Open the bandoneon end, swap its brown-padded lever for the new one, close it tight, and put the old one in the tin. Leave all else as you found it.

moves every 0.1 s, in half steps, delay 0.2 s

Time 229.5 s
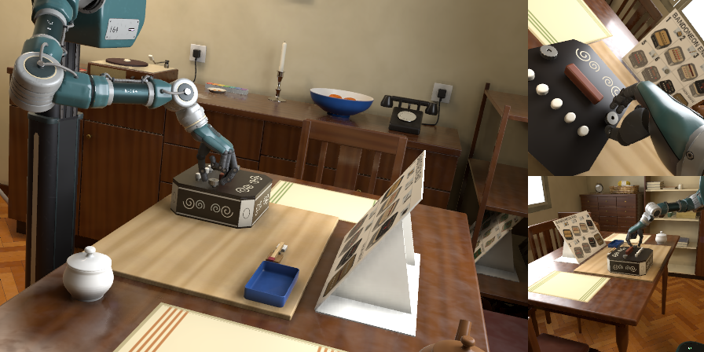C516 R480608608500600500600500490030t515524624i524569626m507569625r490540566l479539560e384555565

R497502503497596500500t500499500i500494500m500495500
R497500503498570501500t501499500i500494500m500495500
R498500504498536501500i500498500m500495500
Rm500495500
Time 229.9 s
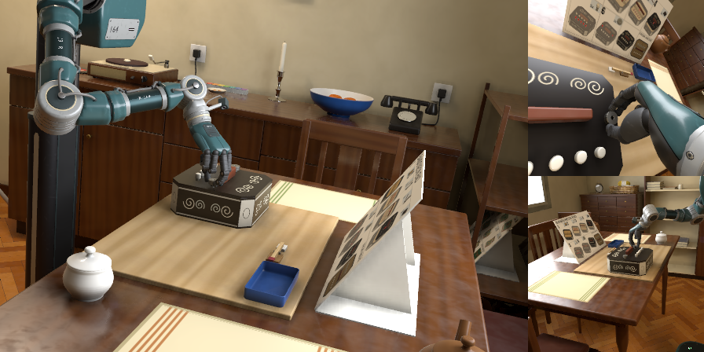C516 R479609608501600501566500425021t514527625i524562626m507562625r490540566l479539560e390571581

Rt501506499i499496499m499499499
Rt501513497i498492498m499496498r500501498l500501498
R498500504498484501500t502520494i498488496m499493496r500500497l501500497
R500500503498454501500t502520494m500492496l501501497e478472458
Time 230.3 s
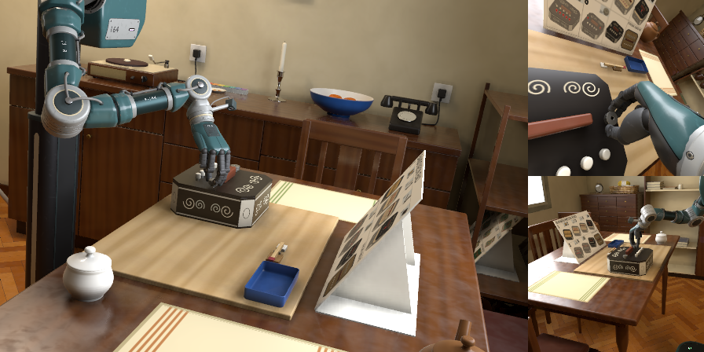C516 R479609608501600500559500419020t515526625i524561626m506561625r490540566l479539560e393573585

R500500503501424502500i498487495m500492496r500500497l501501497
R501500504501398502500t502516496i498488496m500493497r500500497
R500500506500388500500t502518495l500500498
R500500506500390500500t502519495i497488496m499493497r500500497l500500498
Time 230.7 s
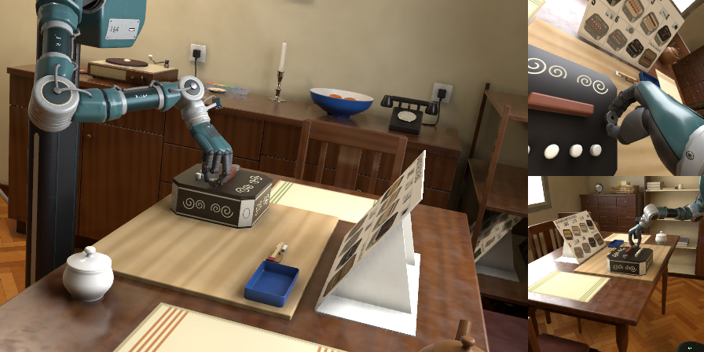C516 R480609608500600500586500449017t514528624i525560626m506560624r490540562l479540556e389568577

R500500506501398502500i497487496l500500498e496420443
R498500507501408502500r500501497l500501498e520410446
R497500505503418500500e536408456
R498500504503422500500e547414468
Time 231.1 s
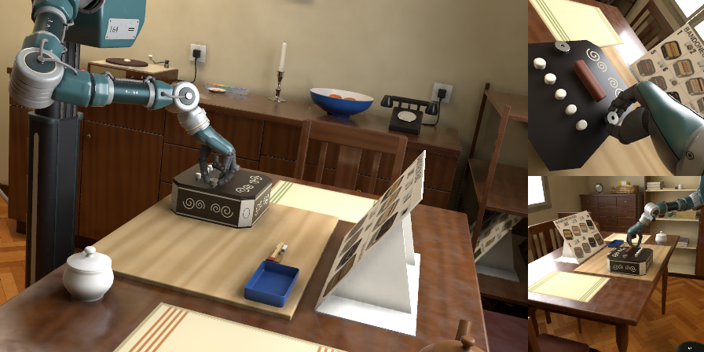C516 R480609609500600499597501524017t514528624i524560626m506560625r490540559l479540553e384553564

R497500503501424502500r500501499l500501498e548438486
R498500501500426500500
R497500503500424500500
R497500503501412502500r499501499
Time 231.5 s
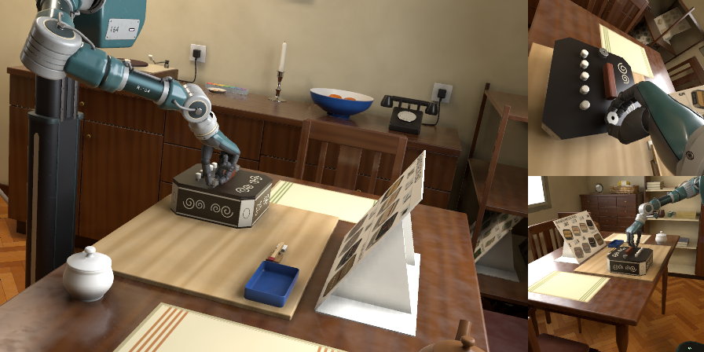C516 R480608609500600499568501573017t513528624i524560626m506560625r490541557l478542551e393536557

R498500504500396503500
R498500504498386501500e590506542
R498500504498382501500
R497500503498380501500
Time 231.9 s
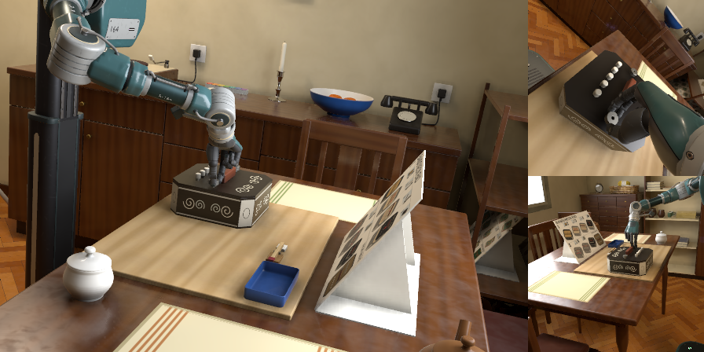C516 R480608609500600500506500600016t514528624i524560626m506560625r490542556l478542551e404538562

R497500503498378501500e591492562
R497500503498378501500
R497500503498378501500t501518495r500501500
R498498501498390501500t501509498i499494498m500497499e554482546
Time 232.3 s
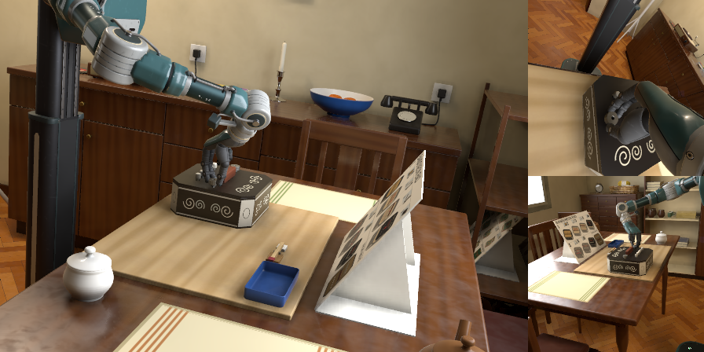C516 R479608609501600500426500567017t514528624i524560626m506559625r490542556l478542551e424537572

R498498501497408500500t500500499i500501500m500501500r500499500
R498500501497438500500t500499500m500501500r500499500
R500500503497472500500t500499500i500501500m500502500
Rt500498500i500502500m500502500
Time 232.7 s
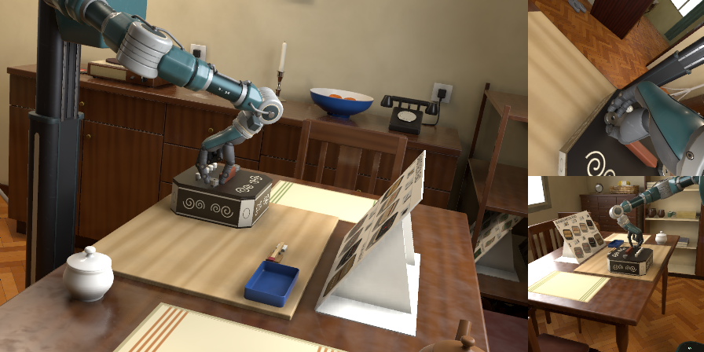C516 R479608609501600501400501500019t514527624i524562627m506560625r490542556l478542551e435533581

Rt500497500i500503500m500503500
R500498503500520500500t500495500i499509499m500507500r500498502l500499501
R498498504500552500500t501498500i499507499r500499506l501498505
R498498501500582500500t501500500i499504499r500499506l500498504e475512479
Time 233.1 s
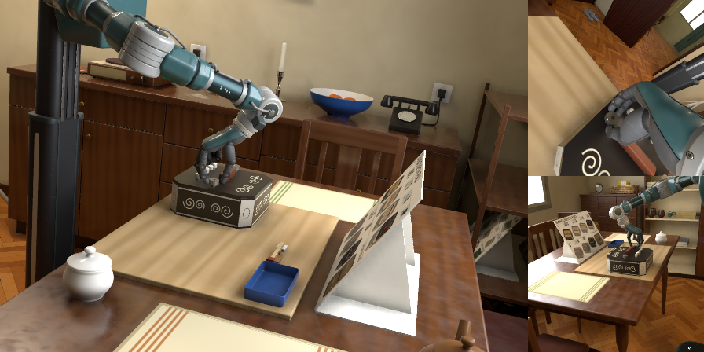C516 R479608609500600500400500494024t514524624i524565627m506563625r490542556l478542551e436533582

R500496500500604500500l501499506
R500496503499616498500i500499500m501501500r500500502e444514453
R500496503500620497500r500500502l501500504
R500492503500622497500r500500502l500500502e414508439
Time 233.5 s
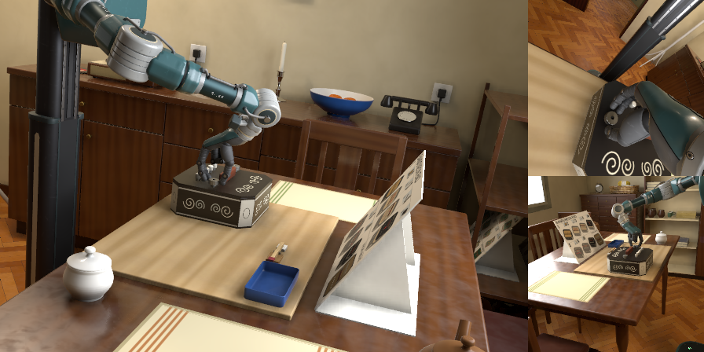C516 R479608609500600499417500556031t515523624i523570625m506569625r490540562l479539556e430535578

R501492502502622499500t500501500r500500502e406502441
R500494503502620499500r500500502e405496447
R498496501500616497500
R500498500500606497500
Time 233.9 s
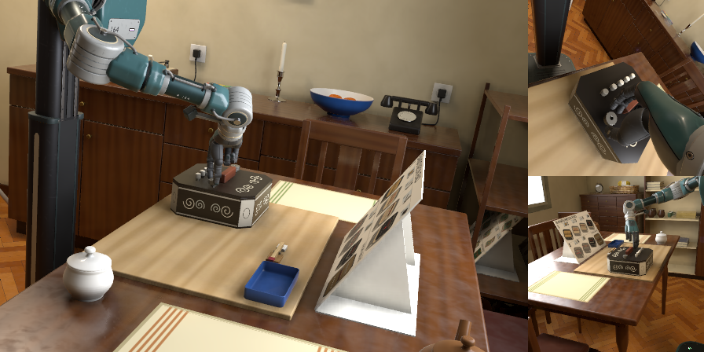C516 R480607609499600499491501600030t515524624i523569626m507569625r490540565l478539559e413537565

R500498503502590496500
R500500503500578497500
R498500504500572497500e461504491
R498500507500572497500e459534504
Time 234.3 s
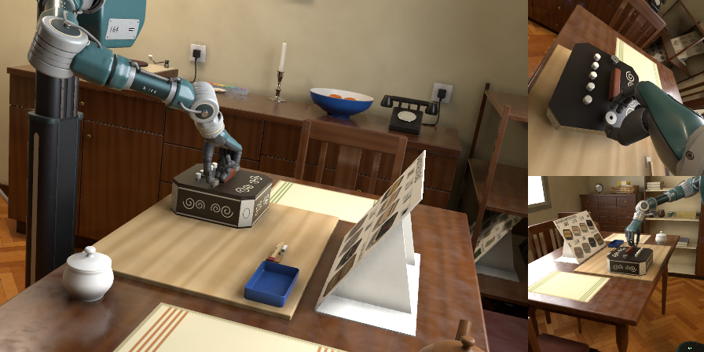C516 R480607608500600500561501579030t515525624i523569626m507569625r490540566l478539559e397535558

R497500505500574497500e456566519
R498502504500578500500e457588533
R498504501500588500500e466600550
R500506500499600498500t500501500i500498500
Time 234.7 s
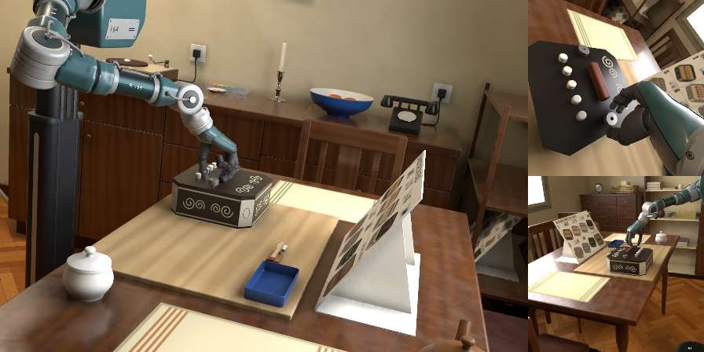C516 R480607609500600500593500537030t515525624i523569626m507569625r490540566l479539559e388541558

R500506500499610498500t500505500i500495500m500496501
R498504501497616500500i500494500
R497502503497608500500t500505500i500494500m500495500
R497502503497592500500t501499500i500494500m500494500
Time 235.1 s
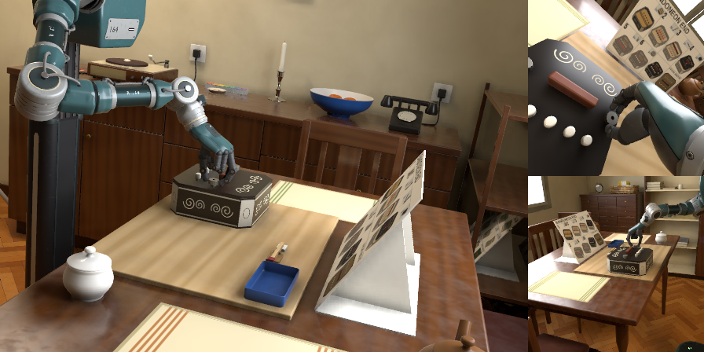C516 R480608608500600501593500463025t515527624i524566626m507567626r490540566l479539559e385561570

R497502503498560501500i500494500m500494500e536528546
R498500504i500499500m500495500
Rt501504499i500497499m500499499
Rt501513497i499495498m499497498r500500499l500500499
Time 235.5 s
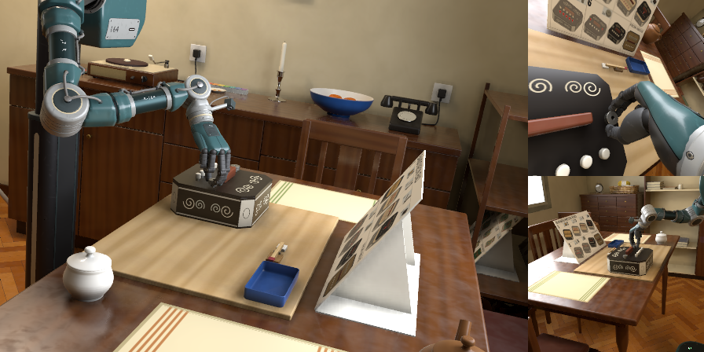C516 R479608608501600500559500419021t514526625i524561626m507561626r490540566l479539559e393572584

R498500504498478501500t501519495i498491497m499493496r500500497l500500497
R500500503498446501500t502520494i498489496m499491496l501500497
R500500503500414500500t502517496i498490497m500493497r500500497
R501500504501392502500t501514496m500495498r500500497l501501498
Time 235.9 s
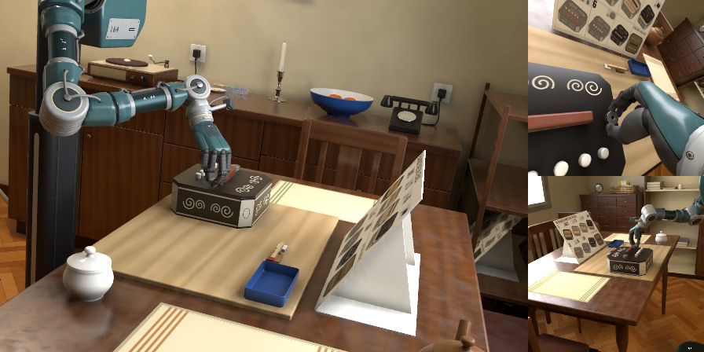C516 R479609608500600500568500427018t514528624i524561626m506560625r490540564l478540557e393571583

R501498504501388502500t501516496m500494498l501501498e465422425
R500500506500394500500t501518495i498488496m500493497r500500497l500500498
R500500506500402500500r500500497l500500498e502422446
R500500506503410500500l500500498e524412451
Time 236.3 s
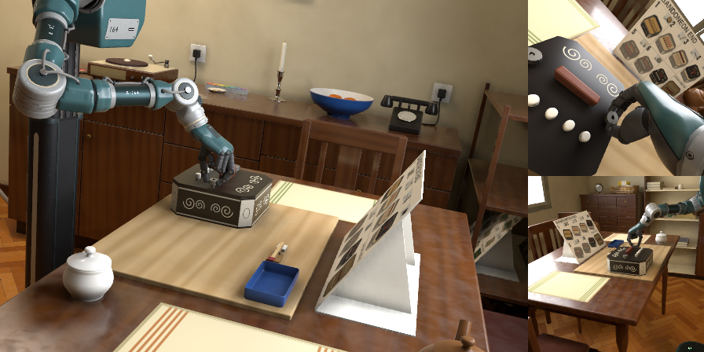C516 R480609608499600499600500494017t515529624i524562626m506560625r490540561l479540555e384559568

R500500506503418500500r500501497l500501498e540408461
R498500504501424502500e549418474
R497500503501426502500
R498500501501428502500t502519494r500501499l500501499e539484503
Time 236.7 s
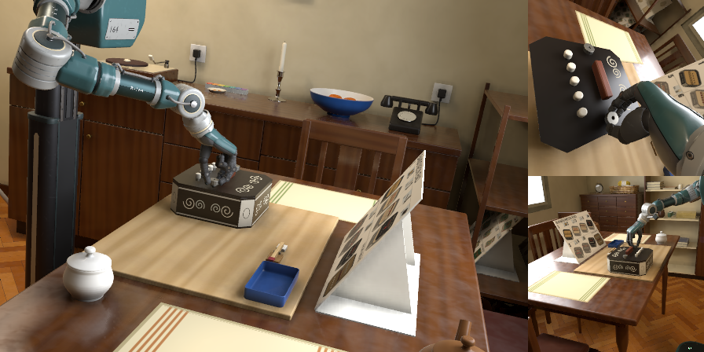C516 R480608609500600499583500555017t514528624i523561626m506560625r490541558l479541552e389541558

R498500504501426502500
R498500504500410500500
R497500505500394500500r499502499
R497500505500386500500
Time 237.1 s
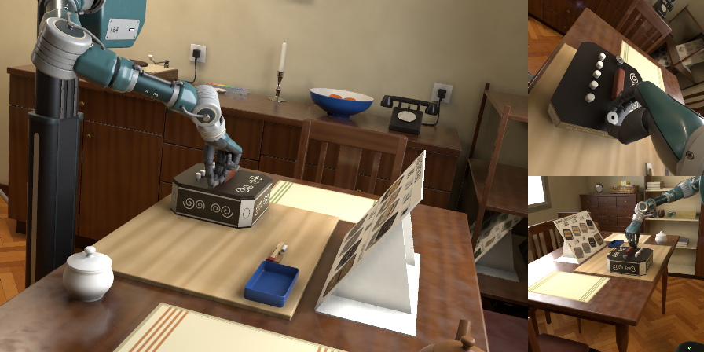C516 R480608609500600499542501591017t514529624i524561626m506560625r490542556l478542551e398535558

R498500504500382503500e598500554
R498500504498378501500
R497500503498380501500e591488562
R497498503498394501500
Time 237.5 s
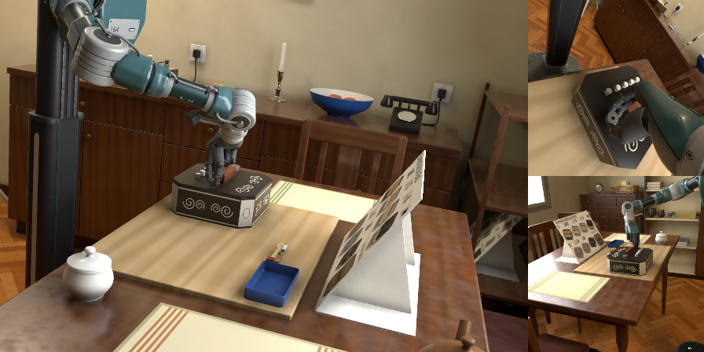C516 R480608609501600500459500591017t514529624i524561626m506560625r490543556l478542551e415538567

R497498503498412501500
R497496503497444500500
R498494501497478500500
R498492501t501517495i499490496m499494497
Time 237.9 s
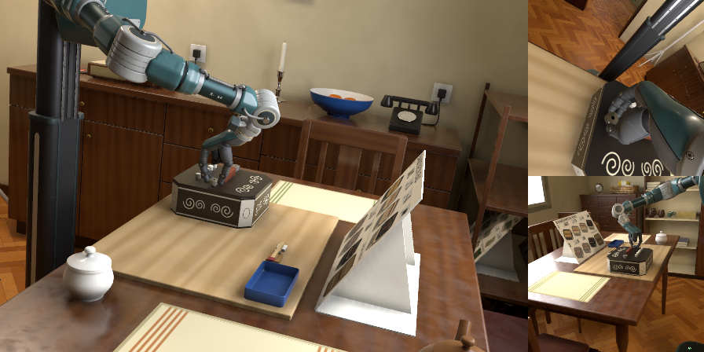C516 R479608609500600501409500542017t514528624i524561626m506560625r490543556l478542551e430535577

R500492503t501513496i499492497m500496498
R500494503
Rt501513497
hold
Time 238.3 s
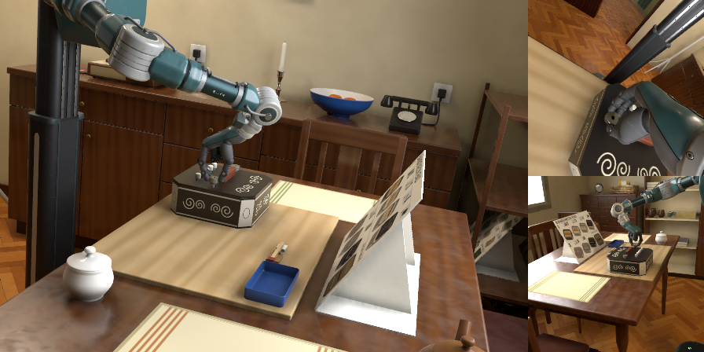C516 R479607609500600500407500538017t513528624i524561625m506561625r490543556l478542551e431535578

hold
R498474501500504500500
R500452497500516500500e492476481
R501450483499550498500e472476464
